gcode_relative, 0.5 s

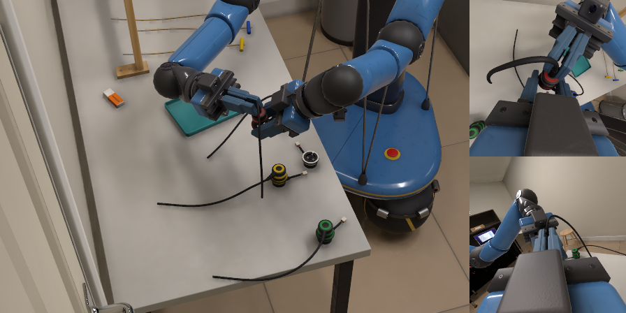R 718 34 231, 12 97 23, 97 -7 -23, 8. L 706 46 175, 9 -71 -70, -92 -33 22, 37. Camera 1650 583 1311, -56 -36 -75, -50 87 -4

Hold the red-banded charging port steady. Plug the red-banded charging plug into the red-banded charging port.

T1 G91 G1 X0.6 Y0.9 Z-4.5 A-0.6 B-0.3 C-1.0 S0.1
T2 G91 G1 X0.0 Y0.0 Z0.0 A0.0 B0.0 C0.0 S0.0
